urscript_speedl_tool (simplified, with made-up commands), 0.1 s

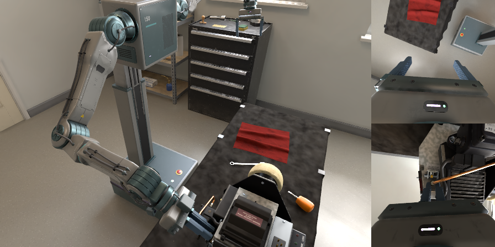R 57 579 296, 79 49 -37, 34 15 93, 11. L 341 352 1260, 5 96 -29, -96 12 24, 110. Camera 776, 0 60 80, 100 0 0

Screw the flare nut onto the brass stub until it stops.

right: speedl(in_tool([0.001, -0.010, -0.003, -0.54, -0.56, 1.48]), a=5)
right: rq_move(255)
left: speedl(in_tool([0.000, 0.000, 0.000, 0.00, 0.00, 0.00]), a=5)
left: rq_move(0)
